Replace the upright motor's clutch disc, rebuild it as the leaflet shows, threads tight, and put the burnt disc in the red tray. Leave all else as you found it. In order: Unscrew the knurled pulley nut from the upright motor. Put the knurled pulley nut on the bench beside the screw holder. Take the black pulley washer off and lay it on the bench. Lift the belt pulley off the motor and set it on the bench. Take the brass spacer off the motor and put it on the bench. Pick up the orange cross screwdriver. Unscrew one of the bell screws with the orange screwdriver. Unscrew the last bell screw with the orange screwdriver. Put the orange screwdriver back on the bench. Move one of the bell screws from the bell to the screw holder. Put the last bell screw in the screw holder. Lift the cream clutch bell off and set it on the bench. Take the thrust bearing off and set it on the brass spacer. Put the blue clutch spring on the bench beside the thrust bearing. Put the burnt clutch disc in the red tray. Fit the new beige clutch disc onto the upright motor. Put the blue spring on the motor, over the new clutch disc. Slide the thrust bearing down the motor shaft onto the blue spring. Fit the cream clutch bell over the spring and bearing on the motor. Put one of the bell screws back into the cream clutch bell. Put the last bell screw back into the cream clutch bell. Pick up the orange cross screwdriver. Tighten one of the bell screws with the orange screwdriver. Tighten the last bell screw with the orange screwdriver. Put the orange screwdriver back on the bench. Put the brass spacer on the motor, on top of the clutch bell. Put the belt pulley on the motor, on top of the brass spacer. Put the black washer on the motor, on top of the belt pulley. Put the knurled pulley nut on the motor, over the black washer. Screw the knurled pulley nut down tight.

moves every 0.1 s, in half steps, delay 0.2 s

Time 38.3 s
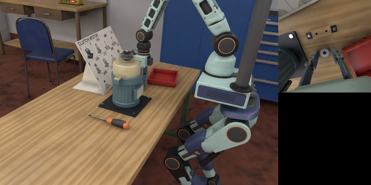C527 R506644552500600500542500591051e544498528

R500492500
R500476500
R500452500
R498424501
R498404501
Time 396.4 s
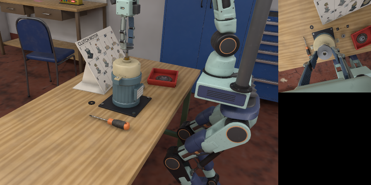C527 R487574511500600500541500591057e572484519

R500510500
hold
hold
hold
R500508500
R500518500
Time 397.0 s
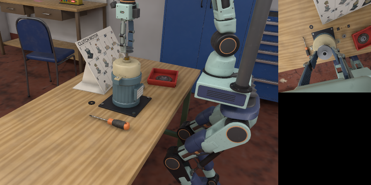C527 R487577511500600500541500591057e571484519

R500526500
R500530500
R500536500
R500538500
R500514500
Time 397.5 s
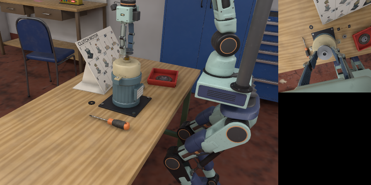C527 R487581511499600500541500591057e570485519

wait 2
R500500500
R502502499
hold
R500502500
hold
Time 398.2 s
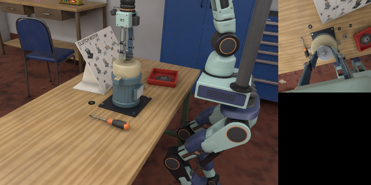C527 R486585511500600500541500591057e569485519

hold
R500502500500500500516
hold
hold
hold
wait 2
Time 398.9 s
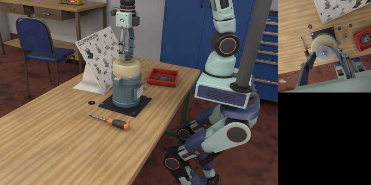C527 R486585511500600500541500591073e569485519

R500492500
R500478500
R499454498
R497428499
R488428499
R475454499
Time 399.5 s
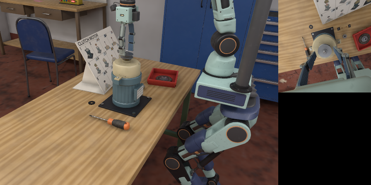C527 R486578511500600500541500591073e570485519

R454494496502500499477
R436532495
R423558493
R420568494
R421570493
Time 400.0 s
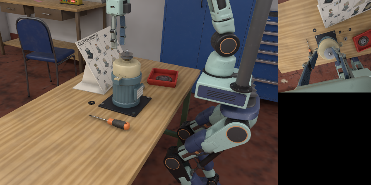C527 R475574510500600500541499591054e563487519

R424574494
R429580494
R436586495
R445592496
R454594497499500503500
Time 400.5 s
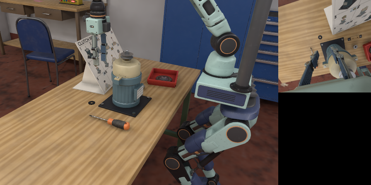C527 R455594508501600500541499591050e540501518

R465598497
R475604499
R484604499
R493600499
R499584498
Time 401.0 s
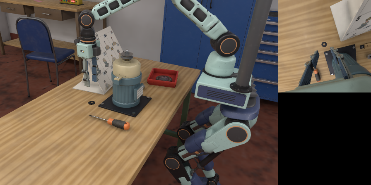C527 R445621508501600500541500591050e526516517

R500556500
R500530500
R502512499
hold
hold
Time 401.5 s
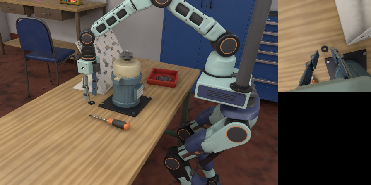C527 R444638507500600500541500591050e520524516

hold
R500510500
R499522503e491514509
R499532503
R498532501
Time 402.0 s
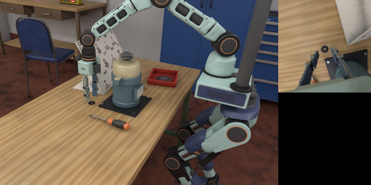C527 R444639507500600500541500591050e520524516

R500524500
R500512500
hold
hold
R500504500499500498460
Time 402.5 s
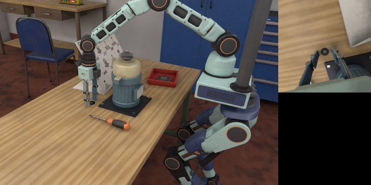C527 R444645507500600500541500591050e518528517

R500504500499500498490
R502504499500500500460
R503504501500500500460
hold
hold
hold
